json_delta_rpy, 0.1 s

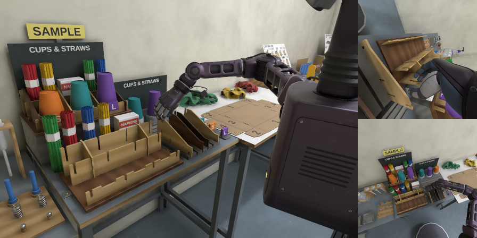R 524 -249 117, 42 -13 -90, 10 99 -10, 27, tips 13 19 105, 17 59 105, 3 59 105, -11 60 103, -23 60 92. Base. Camera 116 448 452, 41 -82 -39, -88 -47 5

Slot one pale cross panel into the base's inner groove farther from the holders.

{"arm": {"position": {"x": -1.0, "y": -1.8, "z": -1.6}}}
